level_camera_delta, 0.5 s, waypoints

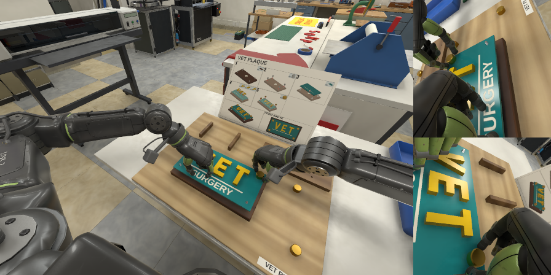R 173 457 303, 0 100 1, -45 -1 89, 16, tips 17 25 125, 15 67 126, 7 45 75, -10 41 67, -22 40 61. L -21 459 305, 1 100 1, -98 1 22, 19, tips 16 -23 124, 15 -70 126, 6 -43 74, -10 -40 66, -21 -39 59. Base. Camera 531, 0 70 71, 100 0 0

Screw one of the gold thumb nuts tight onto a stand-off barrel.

R500500501500500500487t485511500i515490500m500500500r500500500l500500500 L497515498499501502506t496503501i501494501m500500500r500500500l500500500 B500500500
